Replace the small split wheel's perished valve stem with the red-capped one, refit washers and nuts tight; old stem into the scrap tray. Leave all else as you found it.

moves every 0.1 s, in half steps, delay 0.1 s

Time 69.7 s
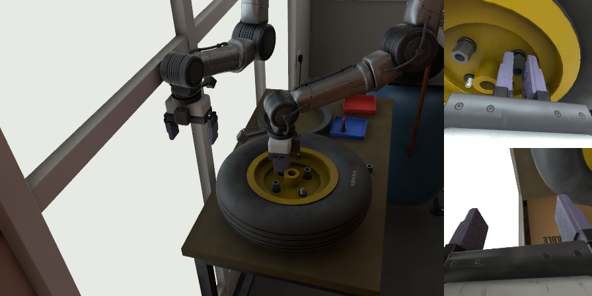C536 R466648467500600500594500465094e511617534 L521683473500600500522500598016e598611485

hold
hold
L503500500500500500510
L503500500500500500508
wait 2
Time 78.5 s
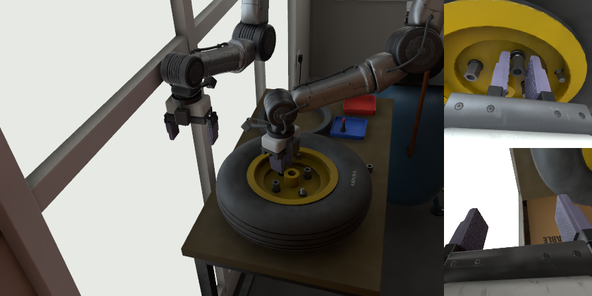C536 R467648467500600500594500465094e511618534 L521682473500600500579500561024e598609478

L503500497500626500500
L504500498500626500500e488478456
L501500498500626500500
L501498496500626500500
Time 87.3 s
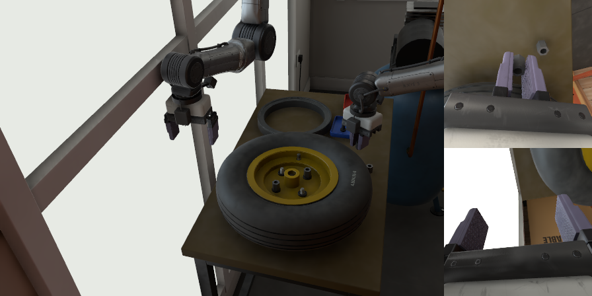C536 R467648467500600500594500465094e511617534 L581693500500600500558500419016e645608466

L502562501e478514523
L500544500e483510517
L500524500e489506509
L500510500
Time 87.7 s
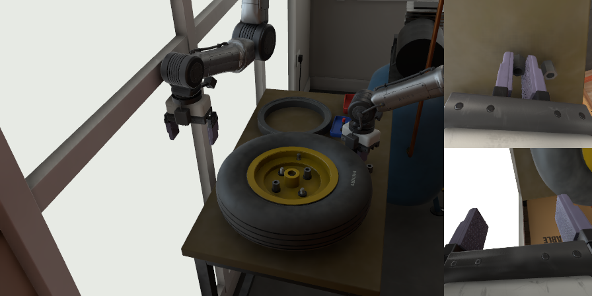C536 R467648467500600500594500465094e511617534 L581705500500600500557500418016e640611471

L500504500
L500502500
hold
hold
L500502500500500500510
L500502500500500500507
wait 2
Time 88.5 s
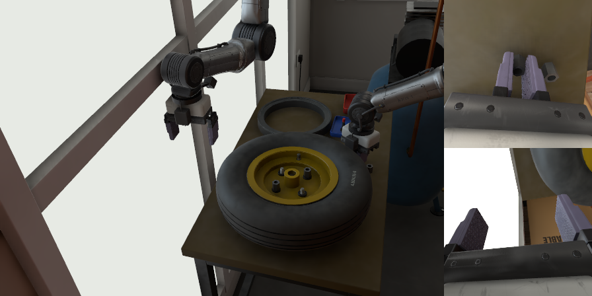C536 R467648467500600500594500465094e511617534 L581706501500600500557500418016e640611472

hold
hold
L500492500
L500480500
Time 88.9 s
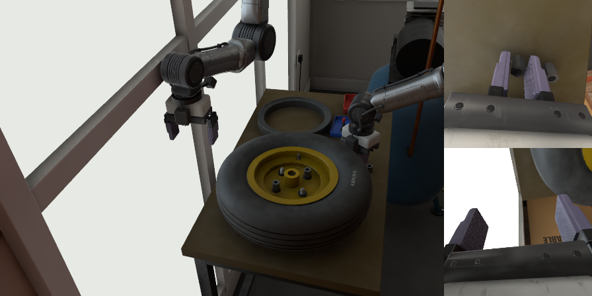C536 R467648467500600500594500465094e511617534 L581706501500600500558500418023e640611472

L500460500
L500440500
L495420496500508500500e518480463
L492404491500524500500e510472448
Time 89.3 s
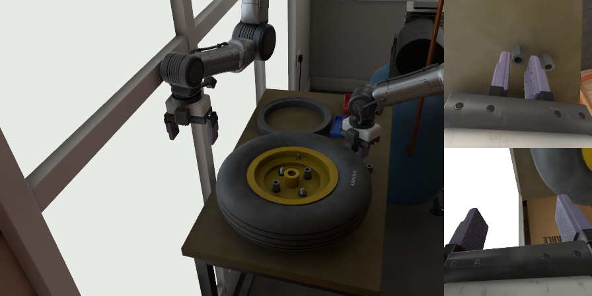C536 R467648467500600500594500465094e511617534 L581698501500600500557500418023e643610469

L482402484500546500500e489466436
L473414479500570500500e466462429
L464436474500592500500e441458424
L459458471500606500500e426454424
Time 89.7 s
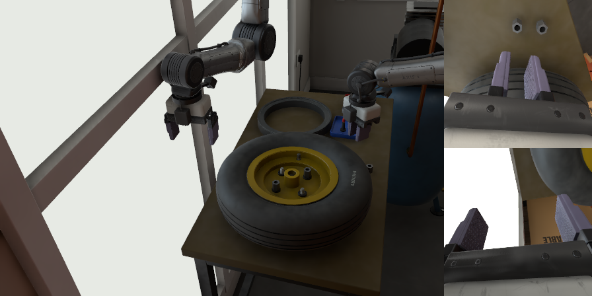C536 R467648467500600500594500465094e511617534 L578679498500600500531500405023e642603457

L459478468500612500500e415450430
L459492468501612498500e409448441
L458498466500612500500e408444451
L458500466500612500500e416450463
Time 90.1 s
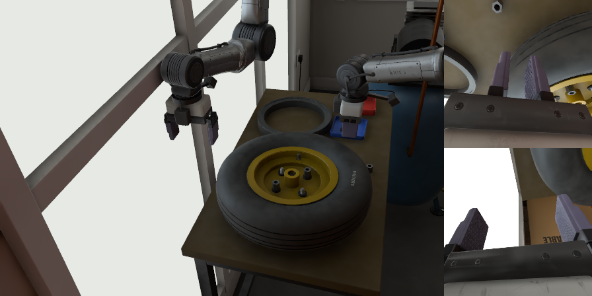C536 R467648467500600500594500465094e511617534 L569674492500600500455500410023e625593443

L459500468500612500500e431458476
L458500469500614500500e429456479
L458498469500614500500e418446480
L456498468500612500500e411438484
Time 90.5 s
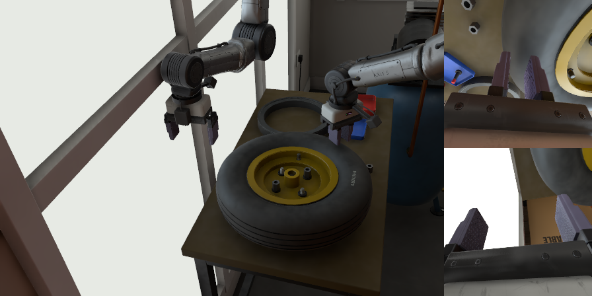C536 R467648467500600500594500465094e511617534 L561674485500600500405500470023e609583436

L459498468500610500500e411438493
L461500469500610500500
L462500470500608500500e439460503
L461500472500606500500e449466507
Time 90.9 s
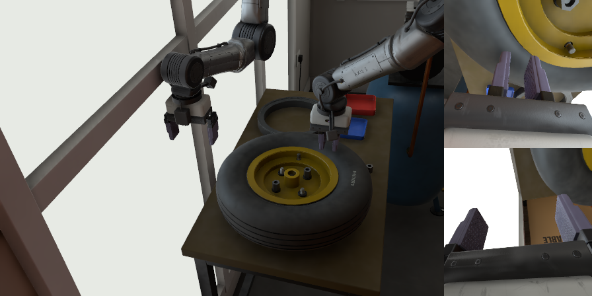C536 R467648467500600500594500465094e511617534 L552674478500600500412500547023e591571434

L464500472500604500500e462476507
L461498469499604502500e469480508
L462500470500602500500e484492507
L465502473500596500500e499506504
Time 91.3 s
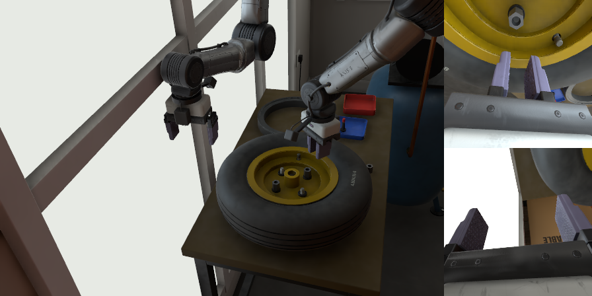C536 R466648467500600500594500465094e511617534 L544674472500600500467500594023e583565436

L470504477500588500500e517524501
L479504482500566500500e523526501
L485504487500544500500e519522503
L492502494500522500500e509510502
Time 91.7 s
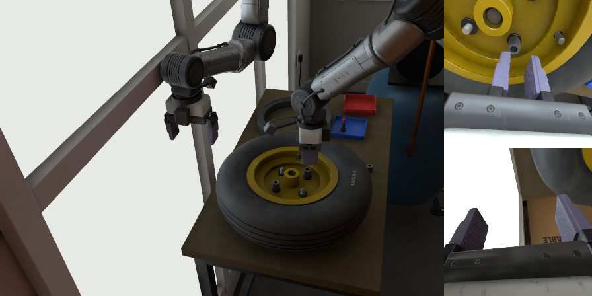C536 R467648467500600500594500465094e511617534 L538674468501600500526500597023e585568437

hold
L500500500499502502500
hold
hold
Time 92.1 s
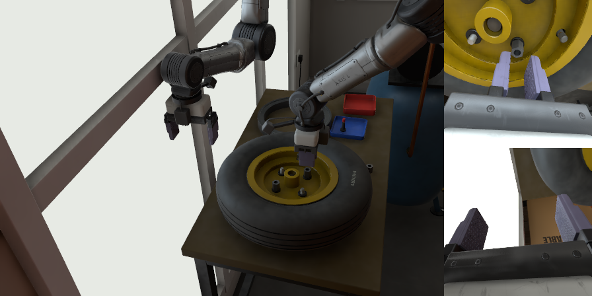C536 R467648467500600500594500465094e511617534 L537674467500600500536500593023e586570437

L501508498
L501516498
L503526500e512528510
L503532500e521540515
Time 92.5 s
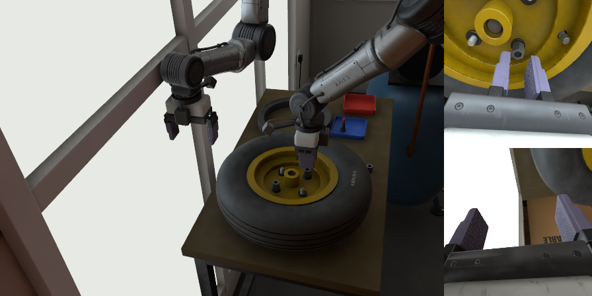C536 R467648467500600500594500465094e511617534 L537676467500600500536500593023e586571438

L503532500e517538517
L497526500
L494520500
L497512500500500500477
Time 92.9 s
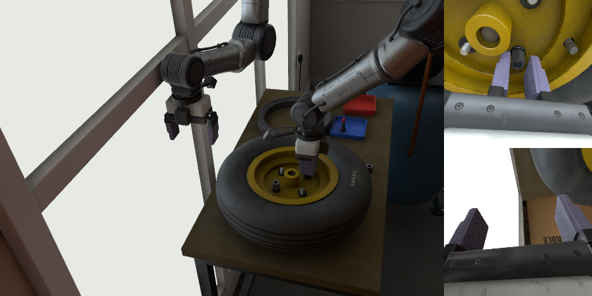C536 R467648467500600500594500465094e511617534 L537682467500600500536500593023e588578441

hold
hold
hold
hold
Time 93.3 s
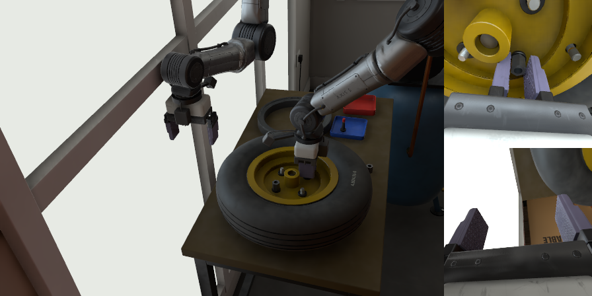C536 R467648467500600500594500465094e511617534 L537684467500600500536500593017e588579442

hold
L500500500500492500500
L500500500500450500500
L500500500502404501500
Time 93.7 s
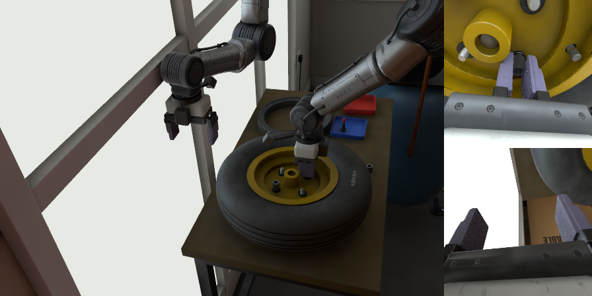C536 R467648467500600500594500465094e511617534 L537684467500600500534500594016e588579442

L500500500502380501500
L500500500500374500500
L500500500502374501500e532530512
L500500500502374501500
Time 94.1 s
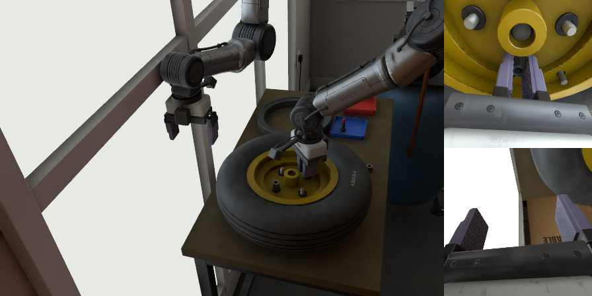C536 R467648467500600500594500465094e511617534 L537684467500600500460500592016e595585443

L500500500500374500500
L501500498500374500500
L501500498502374501500
L501500498500374500500
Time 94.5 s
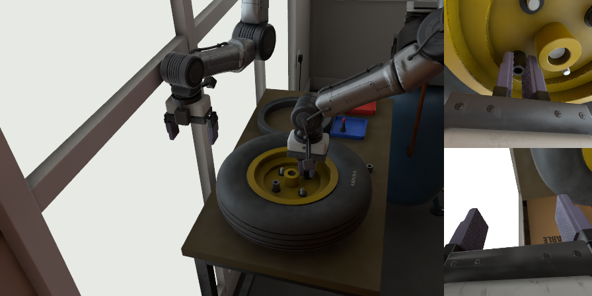C536 R466648467500600500594500465094e511617534 L537684467500600500403500525016e601591447

L501500498500374500500e528532526
L501500498500374500500
L501500498500374500500
L501500498500372500500
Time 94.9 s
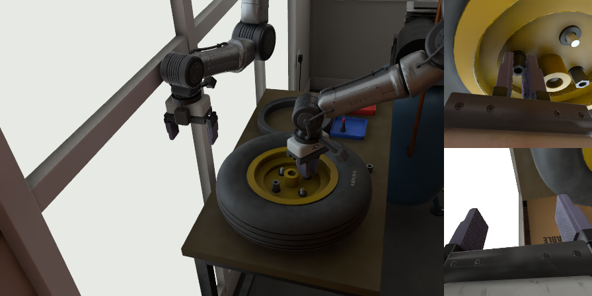C536 R466648467500600500594500465094e511617534 L537684467500600500420500440016e607598453

L503500500500374500500e523530538
L503500500500374500500
L503500500500374500500
L503500500500372500500
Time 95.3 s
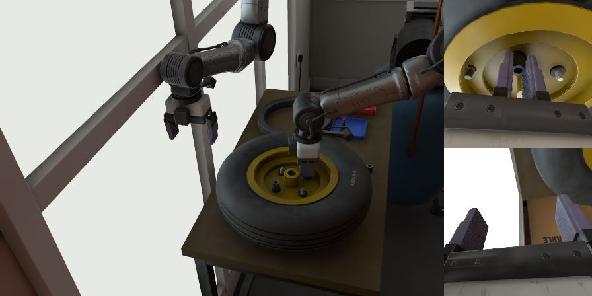C536 R466648467500600500594500465094e511617534 L537683467500600500497500400016e612605461

L503500500500374500500e511526549
L503500500500374500500
L503500500500374500500
L503500500500374500500
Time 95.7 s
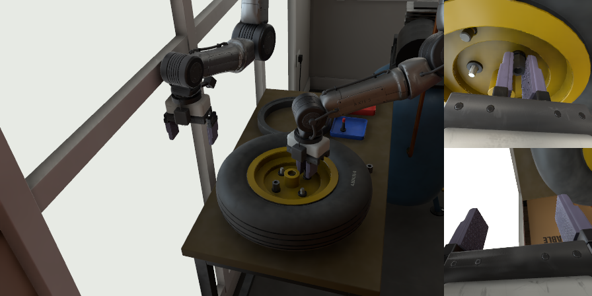C536 R466648467500600500594500465094e511617534 L537683467500600500576500435016e614611472

L503500500500374500500e498518558
L503500500500374500500
L503500500500374500500
L503500500500374500500e485512564
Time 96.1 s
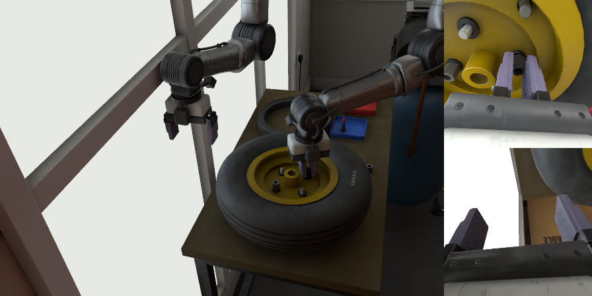C536 R466648467500600500594500465094e511617534 L537683467500600500598500520016e614615484

L503500500500374500500
L503500500500374500500
L503500500500374500500e474500562
L503502500500382500500
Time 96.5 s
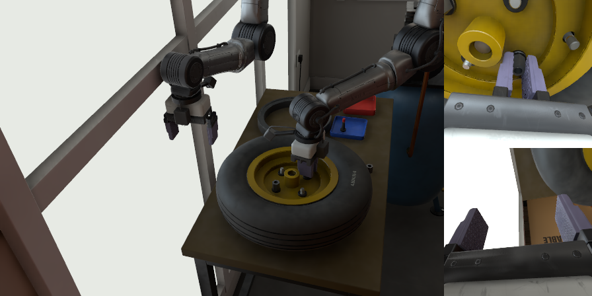C536 R466648467500600500594500465094e511617534 L537683467500600500546500589016e610616498

L503502500500424500500
L503502500500470500500
hold
L503502500500500500500
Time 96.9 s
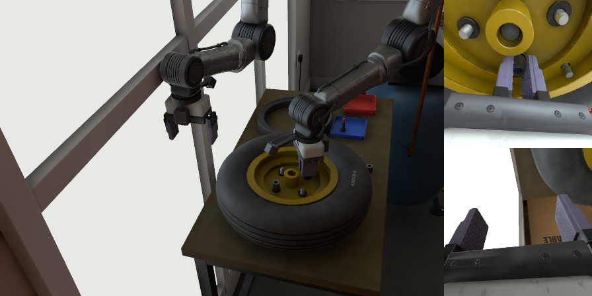C536 R466648467500600500594500465094e511617534 L537683467500600500491500600016e606616506

hold
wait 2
L503502500500502500510
L503502500500502500508
hold
